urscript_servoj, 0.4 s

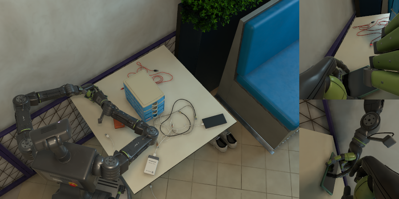R joints 66 28 -80 103 26 -40 7, 547 43 79, 65 8 -76, 21 94 28, 13, tips 17 26 106, 17 65 108, 6 43 74, -10 40 66, -21 39 59. L joints 81 40 -102 86 69 -29 57, 586 105 14, -5 -41 -91, -99 16 -2, 47, tips 18 -3 125, 15 -85 126, 6 -45 63, -10 -43 56, -22 -42 51. Torso joints 310. Base. Camera -366 -558 1812, 48 14 -86, 25 -97 -2
servoj([1.1458, 0.4889, -1.4047, 1.8033, 0.4562, -0.6941, 0.1259]) # right
rq_move(220) # right
set_thumb([0.017, 0.026, 0.106]) # right
set_index([0.017, 0.065, 0.108]) # right
set_middle([0.006, 0.043, 0.074]) # right
set_ring([-0.010, 0.040, 0.066]) # right
set_little([-0.021, 0.039, 0.059]) # right
servoj([1.4195, 0.6992, -1.7762, 1.5073, 1.2104, -0.5113, 0.9939]) # left
rq_move(130) # left
set_thumb([0.018, -0.003, 0.125]) # left
set_index([0.015, -0.085, 0.126]) # left
set_middle([0.006, -0.045, 0.063]) # left
set_ring([-0.010, -0.043, 0.056]) # left
set_little([-0.022, -0.042, 0.051]) # left
set_torso([0.310])
set_base([0.000, 0.000, 0.0000])

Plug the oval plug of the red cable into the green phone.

servoj([1.1623, 0.4339, -1.3685, 1.6858, 0.4484, -0.8526, 0.1876]) # right
rq_move(227) # right
set_thumb([0.017, 0.029, 0.107]) # right
set_index([0.018, 0.066, 0.107]) # right
set_ring([-0.010, 0.040, 0.067]) # right
servoj([1.4132, 0.7022, -1.7778, 1.5087, 1.1949, -0.5040, 0.9979]) # left
rq_move(170) # left
set_thumb([0.013, -0.015, 0.125]) # left
set_index([0.016, -0.073, 0.125]) # left
set_base([0.000, 0.000, 0.0001])
